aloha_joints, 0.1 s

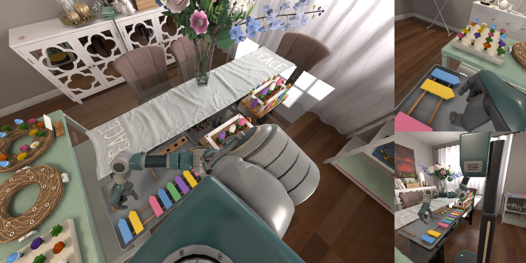R joints 19 6 -47 87 57 -80 -31, 328 150 75, -41 1 -91, 9 100 -3, 23, tips 15 20 124, 15 73 126, 6 44 74, -10 41 66, -21 39 59. Torso joints 810. Base. Head -46 60. Camera 100 -50 755, 34 -36 -87, -72 -69 0
[0.339, 0.102, -0.823, 1.519, 0.991, -1.396, -0.540, 0.24, 0.015, 0.020, 0.124, 0.015, 0.073, 0.126, 0.006, 0.044, 0.074, -0.010, 0.041, 0.066, -0.021, 0.039, 0.059, 0.810, 0.000, 0.000, 0.000, -0.803, 1.051]

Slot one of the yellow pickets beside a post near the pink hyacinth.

[0.379, 0.029, -0.843, 1.378, 1.021, -1.371, -0.628, 0.24, 0.015, 0.020, 0.124, 0.015, 0.072, 0.125, 0.006, 0.043, 0.074, -0.010, 0.041, 0.066, -0.020, 0.039, 0.059, 0.810, 0.000, 0.000, 0.000, -0.803, 1.051]
